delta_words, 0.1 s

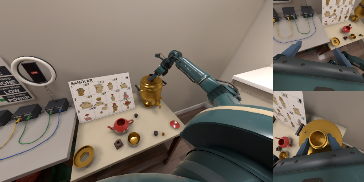R 116 312 606, -52 80 29, 50 1 87, 59. L -492 253 22, 11 69 71, 99 0 -16, 110. Base. Camera 569, 0 58 81, 100 0 0

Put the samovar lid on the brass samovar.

R left 1 near 1 tipnear 1 tipright 1 close 10 L away 1 tipaway 0
